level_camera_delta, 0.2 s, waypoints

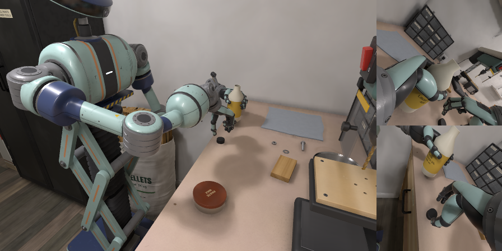R 140 475 807, 1 100 -2, 87 0 50, 50, tips 15 14 124, 23 79 125, 6 80 125, -10 40 66. L 216 402 932, -8 11 -99, -100 1 8, 41, tips 16 -19 123, 20 -76 125, 4 -72 125, -13 -78 121. Camera 529, 0 49 87, 100 0 0

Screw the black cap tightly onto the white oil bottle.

R500508499t500500500i500500500m500500500r500500499 L500500500500500500486t503473494i500516498m500509497r501505499
